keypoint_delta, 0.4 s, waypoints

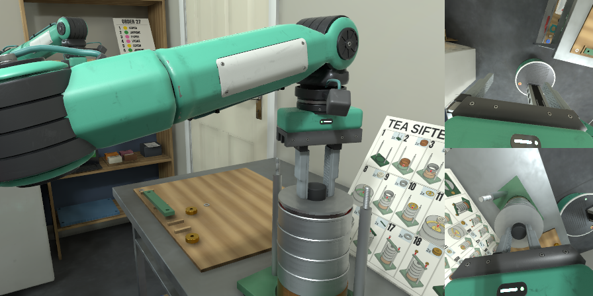R 135 207 525, 0 100 1, -99 0 -16, 31. L -475 144 1244, 0 100 0, 51 0 -86, 110. Base. Camera 419, -1 26 97, 100 2 0

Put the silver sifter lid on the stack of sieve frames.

R500508500470500495530500505 L499501501501499499501499499 B500500500
